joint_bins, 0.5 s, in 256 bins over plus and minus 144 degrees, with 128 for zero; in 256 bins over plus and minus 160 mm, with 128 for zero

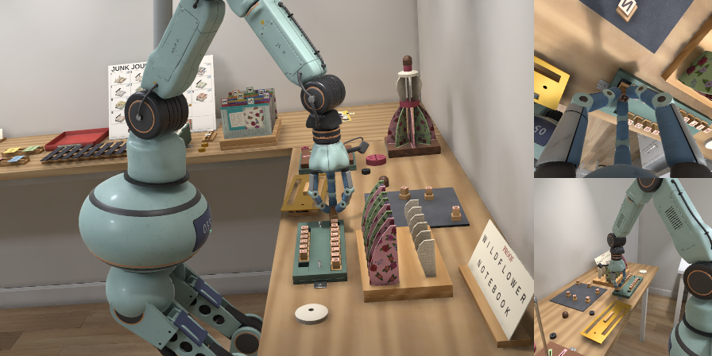R joints 21 22 114 7 36 60, 391 -158 64, 0 1 -100, 7 -100 -1, 11, tips 0 -12 147, 12 6 147, -13 6 147. Torso joints 228. Base. Camera 525 -1549 604, -18 93 -31, 98 16 -11

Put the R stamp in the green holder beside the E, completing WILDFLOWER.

128 129 128 128 126 128 0 128 128 128 128 128 128 128 128 128 128 128 128 128
